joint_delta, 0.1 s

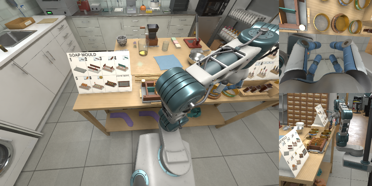R joints -12 68 -24 105 -10 81 71, 395 -189 234, 18 -23 -96, -47 -88 12, 45, tips 0 -32 157, 32 0 157, 0 32 158, -32 0 157. Torso joints 521. Base. Camera 13 174 605, 59 9 -80, 15 -99 0

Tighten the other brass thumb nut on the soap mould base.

done
